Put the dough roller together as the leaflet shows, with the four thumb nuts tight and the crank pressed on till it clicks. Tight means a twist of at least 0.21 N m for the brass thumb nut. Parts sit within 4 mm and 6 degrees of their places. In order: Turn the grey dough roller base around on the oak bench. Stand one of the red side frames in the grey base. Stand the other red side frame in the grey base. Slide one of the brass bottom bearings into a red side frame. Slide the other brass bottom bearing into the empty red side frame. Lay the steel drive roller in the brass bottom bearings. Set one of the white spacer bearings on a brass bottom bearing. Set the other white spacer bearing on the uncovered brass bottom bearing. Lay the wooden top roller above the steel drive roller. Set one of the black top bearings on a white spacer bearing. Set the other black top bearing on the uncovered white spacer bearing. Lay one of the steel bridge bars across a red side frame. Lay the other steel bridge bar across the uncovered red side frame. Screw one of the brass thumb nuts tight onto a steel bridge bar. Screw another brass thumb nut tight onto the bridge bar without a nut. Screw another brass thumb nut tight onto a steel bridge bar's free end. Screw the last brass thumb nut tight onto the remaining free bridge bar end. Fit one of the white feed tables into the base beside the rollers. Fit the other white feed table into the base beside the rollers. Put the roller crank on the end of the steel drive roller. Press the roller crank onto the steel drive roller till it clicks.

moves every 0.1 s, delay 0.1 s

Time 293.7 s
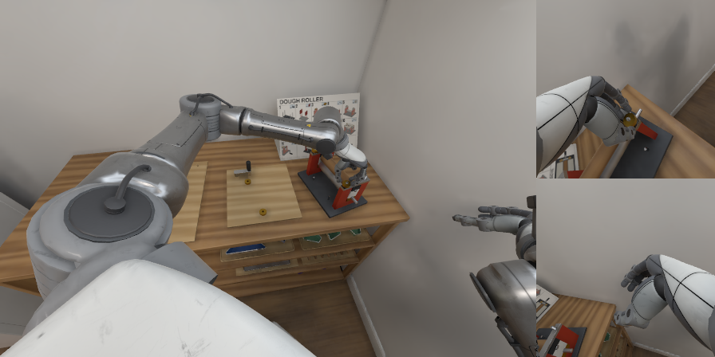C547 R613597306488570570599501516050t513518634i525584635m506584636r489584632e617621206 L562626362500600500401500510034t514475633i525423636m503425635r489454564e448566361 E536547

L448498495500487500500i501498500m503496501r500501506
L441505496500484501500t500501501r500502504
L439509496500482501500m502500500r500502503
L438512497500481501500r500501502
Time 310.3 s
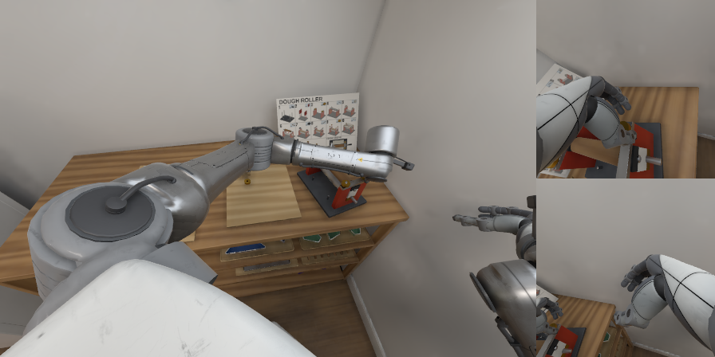C547 R613597307488570570599501516050t513518634i525584635m506584636r489584632e616621207 L589631373499600499440499420044t513481634i526421636m507421635r489457571e485585352 E536547

L473499489e479505504
L505500469e509506495
L531499467e534503489
L539499485e539496489
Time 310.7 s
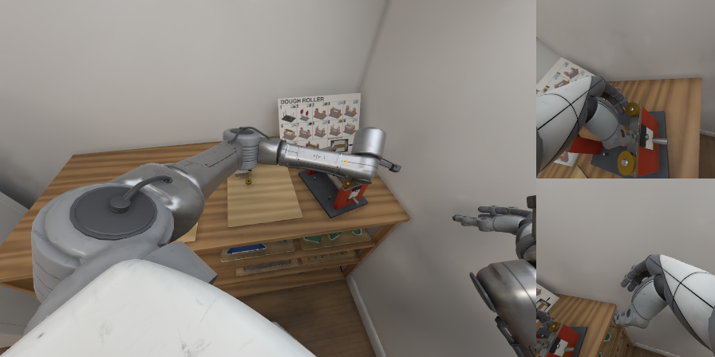C547 R614596306488571570599501516050t513518634i525584635m506584636r489584632e618621206 L587631367500600499441499419044t514478634i526417636m506418636r489457571e482586351 E536547

L527499508e527494493
L496498527e498494503
L468498530
L460498513
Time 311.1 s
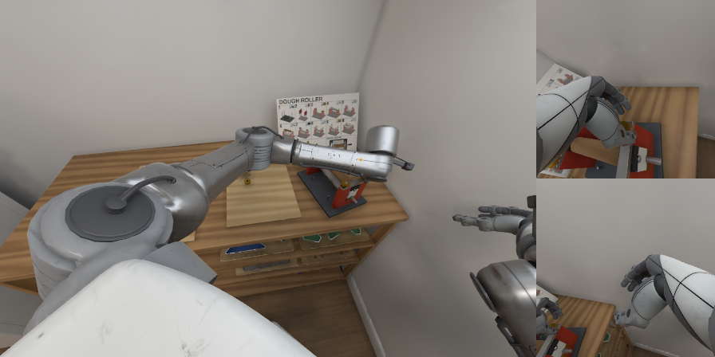C547 R613597307488570570599501516050t513518634i525584635m506584636r489584632e616621207 L586631375499600499440499420043t513481634i526421636m507421635r489457571e481585353 E536547

L473499489
L505500469
L532499467
L539499485e539496489
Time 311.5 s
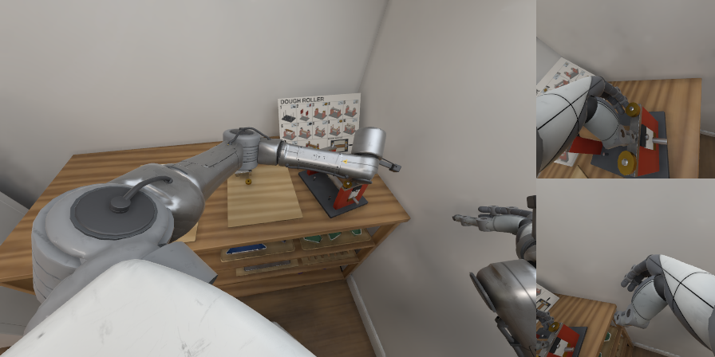C547 R614596306488571570599501516050t513518634i525584635m506584636r489584632e618621206 L585631368500600499441500419043t514478634i525415636m507421635r489457571e478587352 E536547

L527499508e527491494
L496499527e498493504
L469499530e473497511
L460499512
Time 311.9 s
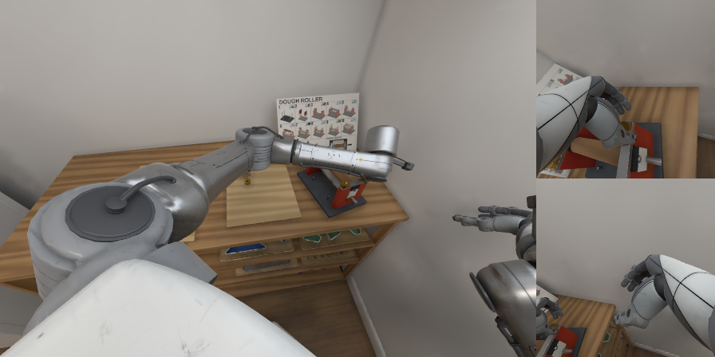C547 R613597307488570570599501516050t513518634i525584635m506584636r489584632e616621207 L589631373499600499440499420044t513481634i526421636m507421635r489457571e485584352 E536547

L473498489
L505499470
L532499468
L539499485
